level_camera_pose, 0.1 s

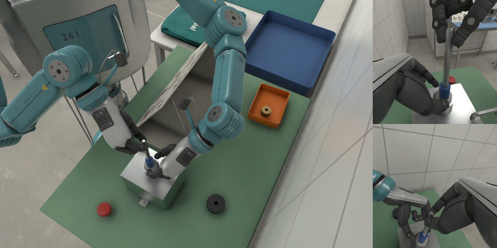R -101 562 292, 44 89 11, 24 0 -97, 0, tips 15 37 124, 16 56 125, 7 45 62. L -86 670 287, -59 76 25, 39 0 92, 18, tips 16 -24 124, 15 -70 126, 7 -45 63. Base. Camera 840, 0 85 52, 100 1 0
R475641323544589511524500403000t500500500i500500500m500500500 L479667322441576525539500592018t500500500i500500500m500500500 B500500500

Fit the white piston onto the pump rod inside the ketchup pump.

R475649323t501512495i502487495 L486663319443579521534499594029t500507500i500492500m500501507
